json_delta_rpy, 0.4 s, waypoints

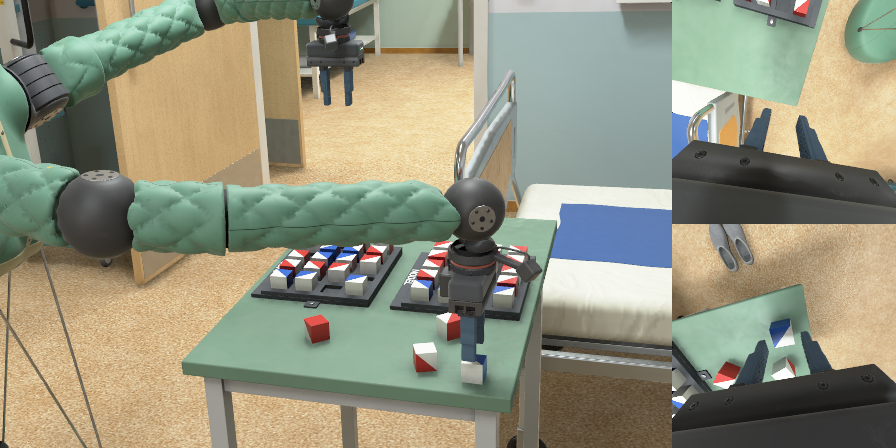R 1072 -152 58, 0 0 -100, -3 -100 0, 46. L 683 462 272, 0 0 -100, -100 0 0, 36. Camera 1277 -1334 695, -30 89 -35, 95 30 -5

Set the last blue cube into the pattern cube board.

{"right": {"position": {"x": 1.0, "y": 1.0, "z": -30.3}, "rotation": {"roll": -0.1, "pitch": 0.1, "yaw": -0.5}}, "left": {"position": {"x": -0.1, "y": 0.3, "z": -0.1}}}
